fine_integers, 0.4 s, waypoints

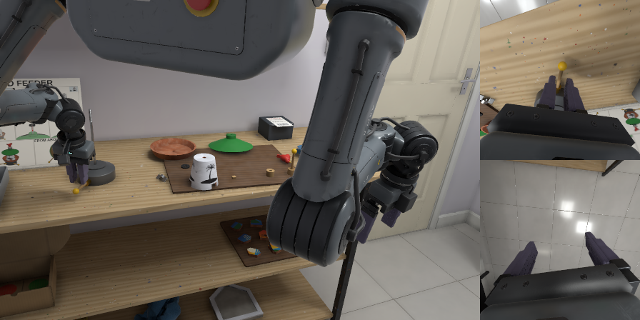R 248 -309 135, 9 13 -99, 88 -48 2, 94. L 213 491 61, 19 15 -97, -35 94 8, 20. Base. Camera -509 -285 576, 85 34 -40, 39 -92 7
24789,-30877,13481,-26442,-15629,-2249,9400,21251,49137,6109,-5015,28796,1708,1975,0,0,0

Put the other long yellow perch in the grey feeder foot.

24799,-30884,13486,-26445,-15628,-2250,9400,24209,43885,12385,137,28758,1436,3174,-1,0,0
